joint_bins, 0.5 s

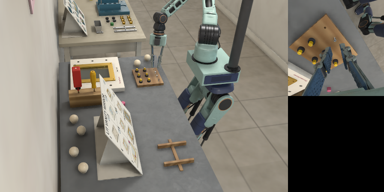R joints 110 57 81 140 -59 49 -54, 281 -140 84, 11 25 -96, -92 38 0, 24. Torso joints 376. Base. Camera 750 1516 1109, -19 -78 -59, -98 21 3

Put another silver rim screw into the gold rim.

122 130 114 129 117 120 132 44 128 128 128 128
